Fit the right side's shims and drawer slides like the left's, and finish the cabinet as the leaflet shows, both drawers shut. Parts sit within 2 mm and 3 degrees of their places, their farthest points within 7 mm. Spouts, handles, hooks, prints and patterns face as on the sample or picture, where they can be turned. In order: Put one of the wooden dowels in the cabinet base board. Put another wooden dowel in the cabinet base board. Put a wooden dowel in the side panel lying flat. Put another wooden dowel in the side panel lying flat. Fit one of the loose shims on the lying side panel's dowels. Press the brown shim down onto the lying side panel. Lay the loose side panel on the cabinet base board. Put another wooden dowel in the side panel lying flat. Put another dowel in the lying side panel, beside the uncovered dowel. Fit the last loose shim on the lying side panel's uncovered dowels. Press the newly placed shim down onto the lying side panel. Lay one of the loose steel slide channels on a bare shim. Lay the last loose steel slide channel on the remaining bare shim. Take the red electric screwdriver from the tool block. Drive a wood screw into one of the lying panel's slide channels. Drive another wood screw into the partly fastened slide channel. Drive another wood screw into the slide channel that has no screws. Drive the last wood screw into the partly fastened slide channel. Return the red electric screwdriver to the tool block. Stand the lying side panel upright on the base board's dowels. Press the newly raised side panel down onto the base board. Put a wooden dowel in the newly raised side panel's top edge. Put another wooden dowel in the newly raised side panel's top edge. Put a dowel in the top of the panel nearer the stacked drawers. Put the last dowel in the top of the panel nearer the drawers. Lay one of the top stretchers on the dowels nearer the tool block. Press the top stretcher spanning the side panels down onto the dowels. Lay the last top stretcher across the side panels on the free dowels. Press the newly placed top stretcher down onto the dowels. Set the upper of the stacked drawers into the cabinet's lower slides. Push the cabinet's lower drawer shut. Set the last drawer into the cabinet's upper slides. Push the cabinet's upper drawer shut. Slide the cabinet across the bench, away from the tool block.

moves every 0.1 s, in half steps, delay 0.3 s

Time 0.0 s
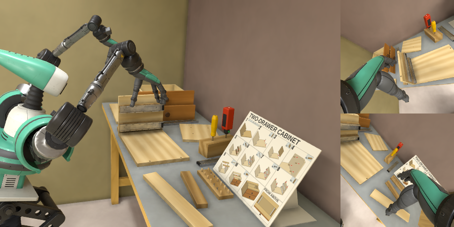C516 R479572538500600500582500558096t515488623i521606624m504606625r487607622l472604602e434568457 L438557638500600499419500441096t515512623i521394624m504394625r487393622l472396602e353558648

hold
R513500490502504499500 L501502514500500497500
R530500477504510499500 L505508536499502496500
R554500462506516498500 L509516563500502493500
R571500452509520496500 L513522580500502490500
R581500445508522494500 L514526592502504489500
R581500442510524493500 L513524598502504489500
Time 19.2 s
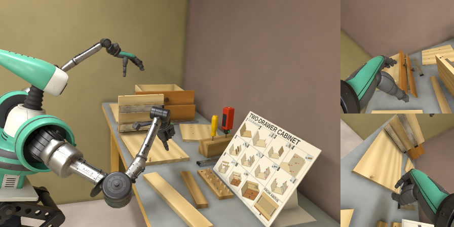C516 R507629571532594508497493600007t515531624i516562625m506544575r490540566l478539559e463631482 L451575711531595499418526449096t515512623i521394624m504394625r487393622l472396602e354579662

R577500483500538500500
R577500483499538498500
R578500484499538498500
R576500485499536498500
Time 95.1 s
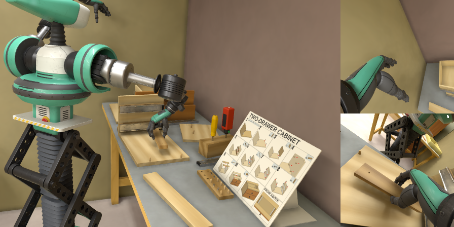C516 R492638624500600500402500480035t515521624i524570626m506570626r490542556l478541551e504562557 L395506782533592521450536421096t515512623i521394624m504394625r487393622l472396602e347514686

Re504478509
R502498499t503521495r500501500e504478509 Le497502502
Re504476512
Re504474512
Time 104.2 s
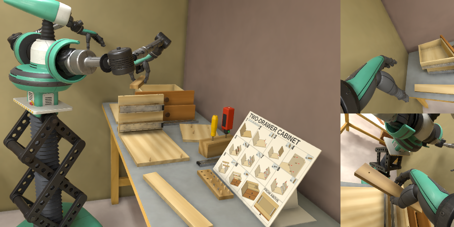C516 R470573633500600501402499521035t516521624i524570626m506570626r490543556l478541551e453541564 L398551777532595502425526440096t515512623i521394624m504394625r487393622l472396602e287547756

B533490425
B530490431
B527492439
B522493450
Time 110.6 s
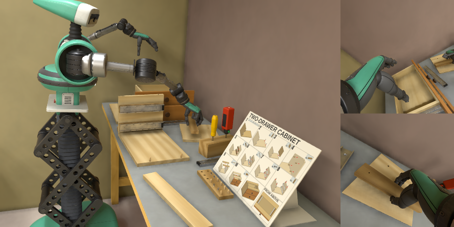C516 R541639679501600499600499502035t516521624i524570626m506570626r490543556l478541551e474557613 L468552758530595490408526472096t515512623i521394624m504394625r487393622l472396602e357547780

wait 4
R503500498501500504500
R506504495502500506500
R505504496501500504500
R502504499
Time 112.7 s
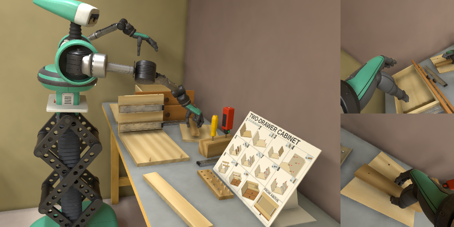C516 R542642679497600499600503503035t515521624i524570626m506570626r490543556l478541551e474559614 L468552758530595490408526472096t515512623i521394624m504394625r487393622l472396602e357547780

R497508500
R497510500
R497512500
hold
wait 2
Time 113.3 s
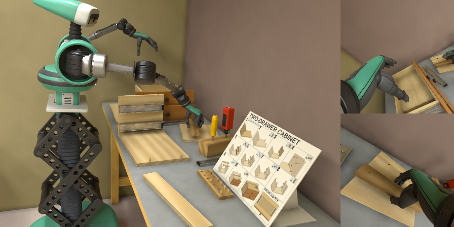C516 R542642679498600499600502502035t516521624i524570626m506570625r490543556l478541551e474560614 L468552758530595490408526472096t515512623i521394624m504394625r487393622l472396602e357547780

R497504500t501510498i500495499m499495499
R497500500t500501500i500500501m500499500
Rt500499500i500501500m500501500
Rt500499500i500501500m500501500
Rt500498500i500502500m500502500
Rt500497500i500502500m500502500
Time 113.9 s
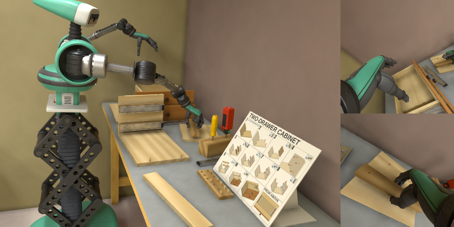C516 R542643679497600499600503502038t516519625i524572626m506572626r490543556l478541551e474560614 L468552758530595490408526472096t515512623i521394624m504394625r487393622l472396602e357547780

Rt500492500i499509499m500509499r500498503l500500502
Rt500494500i499509499m500509499r500497504l500499503
Ri500506500r500498506l501498506
Ri500502500m500502500
Rl500500503
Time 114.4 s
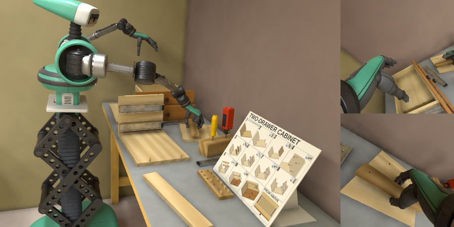C516 R541643679497600499600503502050t515514625i524578626m506578625r490542558l478541552e474560614 L468552758530595490408526472096t515512623i521394624m504394625r487393622l472396602e357547780

Rr500500502l500500502
R500496500r500500502l500500502
R500486500r500500502
R500474500r500500502
R500468500e502474493
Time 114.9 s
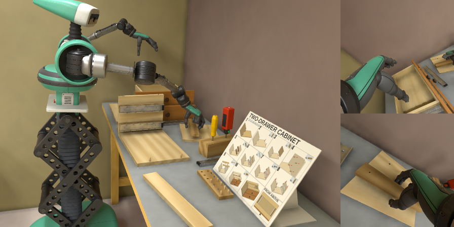C516 R541643679497600499600503502056t515511625i524582625m506582625r490540564l478540558e474560614 L468552758530595490408526472096t515512623i521394624m504394625r487393622l472396602e357547780

R502468499
R502478499
hold
hold
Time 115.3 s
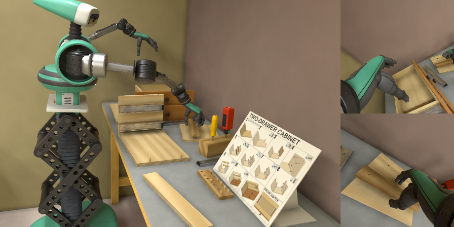C516 R541638679497600499600503502056t515511625i524582625m506582625r490540566l478540559e475556613 L468552758530595490408526472096t515512623i521394624m504394625r487393622l472396602e357547780

hold
hold
R498502504502500499500t500503500i500497500m500497500
R497506510502500496500t500508500i500492500m500492500
R495506514501500494500t500512500i500488500m500488500
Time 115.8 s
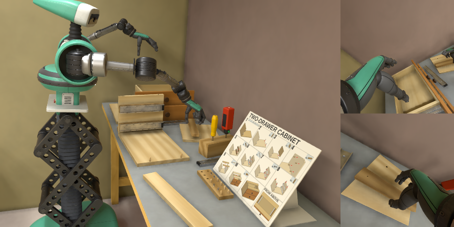C516 R542636679497600499600503502056t515511625i524582625m506582625r490540566l478540559e475555612 L468552758530595490408526472096t515512623i521394624m504394625r487393622l472396602e357547780

R497506512501500494500t499511500i500488500m500488500
Rt499510500i500488500m500488500
Rt500510500i500495500m500490500
R500498500t500504500i500494500m500495500
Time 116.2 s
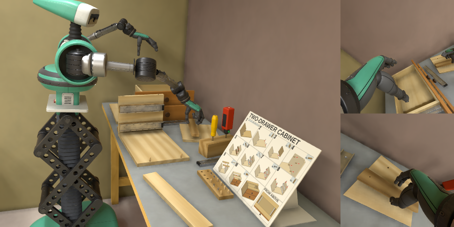C516 R541637681500600500600500502033t515522625i524570626m506570625r490540566l478540559e474556614 L468552758530595490408526472096t515512623i521394624m504394625r487393622l472396602e357547780

Rt500504500i500496500m500497500
Rt500504498i500497499m500498499
Rt501513496i499494498m500493498r500500498l501500499
Rt500503500i500498500m500499500r499500500l501500500
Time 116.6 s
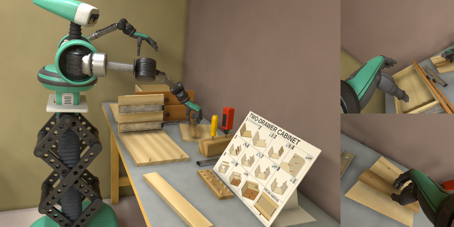C516 R541637681501600500600499502017t515530625i524562626m506561625r490540566l478540559e474556614 L468552758530595490408526472096t515512623i521394624m504394625r487393622l472396602e357547780

Rt501507498i499496499m500498499r500500499l500500499
Rt501511496i499494498m500495498r500500497l500500497
Rt500496501i500502501m500503501r500500501l500499501
Rt499491503i501505502r500500502l500500502
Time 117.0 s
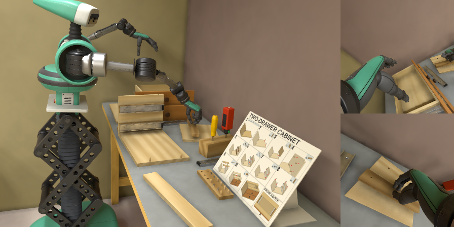C516 R541637681501600500600499502002t516540622i523557624m506557624r490540565l479540558e474556614 L468552758530595490408526472096t515512623i521394624m504394625r487393622l472396602e357547780

Rm500505502l500500502
R500502500
R499508498
R497514500
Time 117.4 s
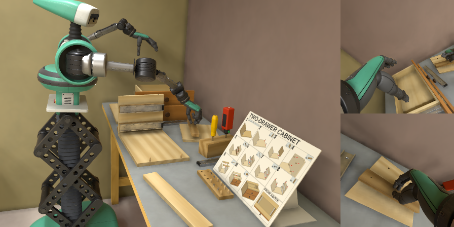C516 R541637681501600500600499502010t515534624i523560626m506560625r490540566l478539559e474556614 L468552758530595490408526472096t515512623i521394624m504394625r487393622l472396602e357547780

R500516500
R500522500
R499528498
R499530498
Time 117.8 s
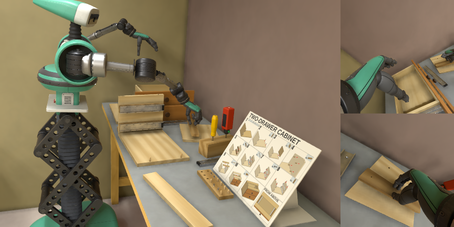C516 R541638681501600500600499502012t515533624i523560625m506560625r490540566l478539559e474557614 L468551758530595490408526472096t515512623i521394624m504394625r487393622l472396602e357547780

hold
R499524498
Ri501501500
hold
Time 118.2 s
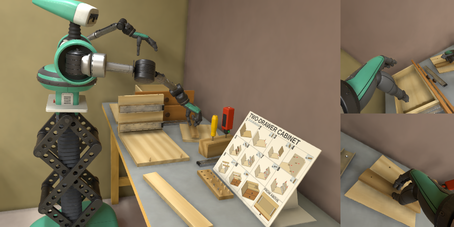C516 R541640681501600501600499502012t515533624i523560625m506560625r490540566l478539559e474559615 L467551758530595490408526472096t515512623i521394624m504394625r487393622l472396602e357547780

Ri501502500
R499530498
R499536498t501501501
hold
R499530498t501503500i499499500m500499500
Rt502507498i499496499m500496499r500500497l501500498
Rt502506498m500497499
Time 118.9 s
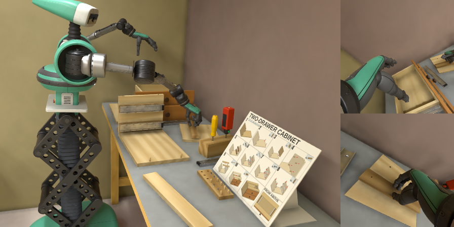C516 R541641682501600501600499502012t514534624i524561625m506560625r490540566l478539559e474560615 L467551758530595490408526472096t515512623i521394624m504394625r487393622l472396602e357547780

R500524497t502503499i500499500m500499500r500500497l501500497
R502502499t502501500m500501500r500500497
R501484504r500501498l500501498
R502480526m500501500l500501500
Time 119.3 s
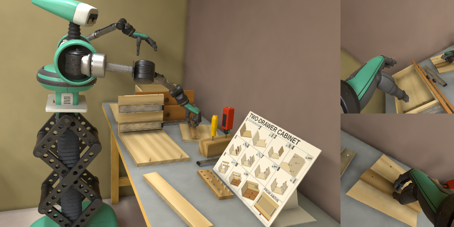C516 R540641682500600501600499503007t513536623i523558624m506557624r490540563l479539558e474560615 L467551758530595490408527472096t515512623i521394624m504394625r487393622l472396602e357547780

R497486547t500497501i500502501m500502501r500500502l500500502e490500547
R493496558m500502501
R498500554i500501500r500500502
R500508533r500500502l500500502
